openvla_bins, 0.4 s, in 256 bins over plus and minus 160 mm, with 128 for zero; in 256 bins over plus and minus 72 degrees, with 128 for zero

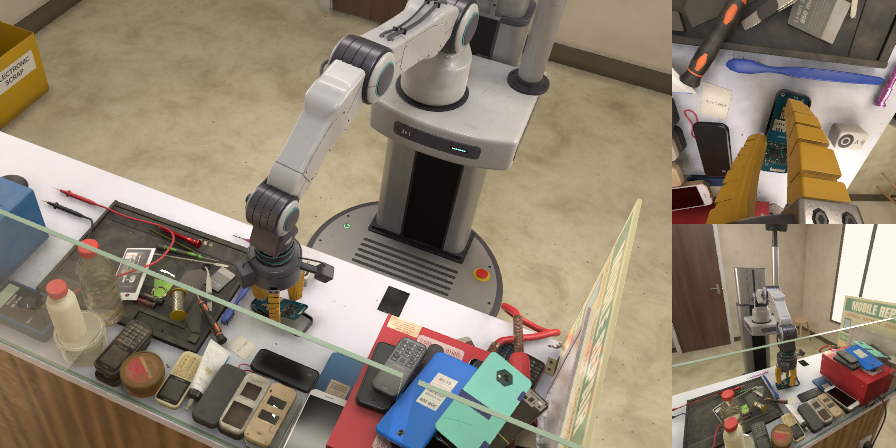R -103 139 1264, -4 65 76, 2 -76 65, 46. Camera 1049, 6 -68 -73

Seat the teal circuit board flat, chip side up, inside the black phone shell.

130 134 132 128 128 128 102
